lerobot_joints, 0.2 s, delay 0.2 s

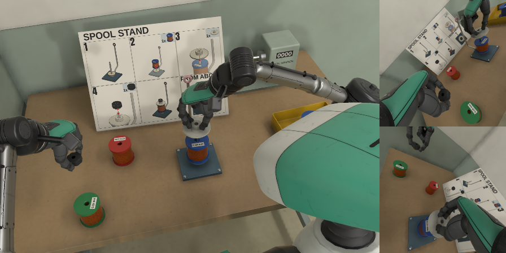R joints 107 18 -62 99 69 -88 35, 536 72 160, 0 0 -100, 76 65 0, 18, tips 16 32 124, 24 63 125, 6 67 125, -10 43 56, -22 42 50. L joints 141 81 -96 97 109 -79 -16, 535 374 187, 0 -1 -100, -82 57 -1, 14, tips 15 -27 124, 15 -67 125, 6 -45 62, -10 -43 56, -22 -42 51. Torso joints 105. Base. Camera -39 310 795, 65 -25 -72, -40 -91 -5
{"right_j1.pos": 106.6, "right_j2.pos": 18.4, "right_j3.pos": -62.0, "right_j4.pos": 98.7, "right_j5.pos": 69.2, "right_j6.pos": -87.7, "right_j7.pos": 34.7, "right_grip.pos": 18, "right_thumb_x.pos": 15.7, "right_thumb_y.pos": 32.3, "right_thumb_z.pos": 124.1, "right_index_x.pos": 23.9, "right_index_y.pos": 63.3, "right_index_z.pos": 125.3, "right_middle_x.pos": 6.0, "right_middle_y.pos": 66.8, "right_middle_z.pos": 124.8, "right_ring_x.pos": -10.0, "right_ring_y.pos": 43.2, "right_ring_z.pos": 55.6, "right_little_x.pos": -22.0, "right_little_y.pos": 42.1, "right_little_z.pos": 50.5, "left_j1.pos": 140.8, "left_j2.pos": 81.3, "left_j3.pos": -95.6, "left_j4.pos": 96.6, "left_j5.pos": 109.4, "left_j6.pos": -79.3, "left_j7.pos": -16.0, "left_grip.pos": 15, "left_thumb_x.pos": 14.8, "left_thumb_y.pos": -26.6, "left_thumb_z.pos": 124.1, "left_index_x.pos": 15.5, "left_index_y.pos": -66.9, "left_index_z.pos": 125.3, "left_middle_x.pos": 6.1, "left_middle_y.pos": -45.0, "left_middle_z.pos": 62.3, "left_ring_x.pos": -10.0, "left_ring_y.pos": -43.1, "left_ring_z.pos": 55.6, "left_little_x.pos": -21.8, "left_little_y.pos": -41.6, "left_little_z.pos": 50.5, "t1.pos": 105.3, "forward.pos": 0.0, "left.pos": 0.0, "turn_left.pos": 0.0}

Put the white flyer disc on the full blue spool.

{"right_j1.pos": 106.1, "right_j2.pos": 18.7, "right_j3.pos": -62.2, "right_j4.pos": 99.3, "right_j5.pos": 68.7, "right_j6.pos": -87.4, "right_j7.pos": 35.0, "right_grip.pos": 3, "right_thumb_x.pos": 17.0, "right_thumb_y.pos": 45.2, "right_thumb_z.pos": 120.1, "right_index_x.pos": 22.7, "right_index_y.pos": 56.2, "right_index_z.pos": 123.4, "right_middle_x.pos": 5.9, "right_middle_y.pos": 61.4, "right_middle_z.pos": 122.9, "right_ring_x.pos": -10.1, "right_ring_y.pos": 43.5, "right_ring_z.pos": 55.5, "right_little_x.pos": -21.3, "right_little_y.pos": 41.2, "right_little_z.pos": 50.9, "left_j1.pos": 140.8, "left_j2.pos": 81.3, "left_j3.pos": -95.6, "left_j4.pos": 96.6, "left_j5.pos": 109.4, "left_j6.pos": -79.3, "left_j7.pos": -16.0, "left_grip.pos": 0, "left_thumb_x.pos": 16.3, "left_thumb_y.pos": -39.9, "left_thumb_z.pos": 120.9, "left_index_x.pos": 16.8, "left_index_y.pos": -54.4, "left_index_z.pos": 121.9, "left_middle_x.pos": 6.1, "left_middle_y.pos": -45.0, "left_middle_z.pos": 62.3, "left_ring_x.pos": -10.3, "left_ring_y.pos": -42.5, "left_ring_z.pos": 55.7, "left_little_x.pos": -21.2, "left_little_y.pos": -41.1, "left_little_z.pos": 50.9, "t1.pos": 105.4, "forward.pos": 0.0, "left.pos": 0.0, "turn_left.pos": 0.0}
